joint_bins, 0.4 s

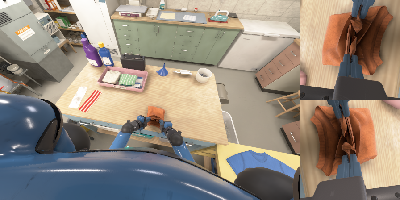R joints -34 -27 119 -1 -41 -66, 380 -16 48, 65 43 -63, 70 0 72, 4. L joints -12 -32 122 24 -44 -99, 381 88 49, 65 -43 -63, -70 0 -72, 3. Torso joints 791. Base. Camera 97 15 803, 52 11 -85, 21 -98 0

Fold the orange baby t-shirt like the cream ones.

126 125 128 125 130 132 0 127 125 128 129 131 127 0 128 128 128 128
